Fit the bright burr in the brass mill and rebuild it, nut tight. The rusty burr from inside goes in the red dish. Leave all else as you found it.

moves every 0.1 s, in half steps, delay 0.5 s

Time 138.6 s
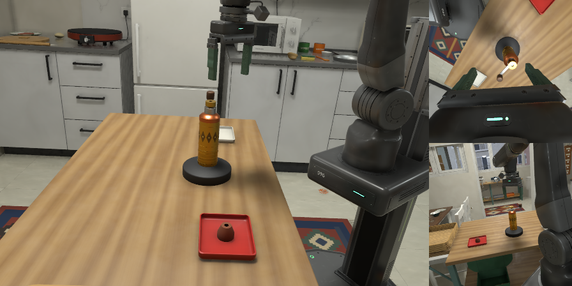C523 R513550460500600500430500429110e601462472

done
